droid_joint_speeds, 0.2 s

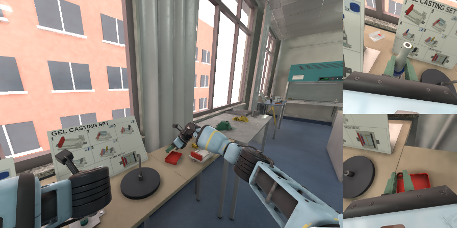R joints 103 56 -60 52 -81 61 -40, 705 -510 943, 62 32 -71, 46 -89 0, 18. L joints 133 -1 -102 86 -138 86 100, 634 -62 1032, 88 10 -46, 11 -99 0, 25. Torso joints 377. Base. Camera 194 -63 1331, 72 -66 -23, -68 -74 0

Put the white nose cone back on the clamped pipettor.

[0.00, 0.00, 0.00, 0.00, 0.00, 0.00, 0.00, 1.00, 0.00, 0.00, 0.00, 0.00, 0.00, 0.00, 0.00, 0.60, 0.000, 0.000, 0.000, 0.00]
